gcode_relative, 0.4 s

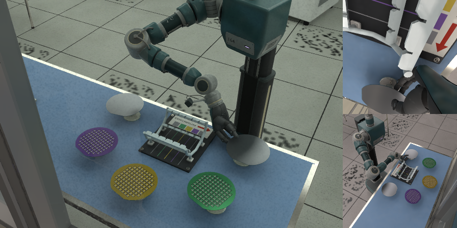R 345 205 56, 12 98 -14, -2 -14 -99, 16, tips 15 31 124, 24 63 126, 7 62 125, -10 40 66, -21 39 60. Base. Camera 1197 742 981, -54 -55 -64, -71 70 0

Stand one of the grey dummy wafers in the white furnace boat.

G91 G1 X-0.5 Y0.5 Z0.1 A0.0 B0.0 C0.0 S1.5
M100 (thumb) 0.1 6.8 0.0
M100 (index) -0.1 -9.3 0.9
M100 (middle) 0.0 -9.8 0.1
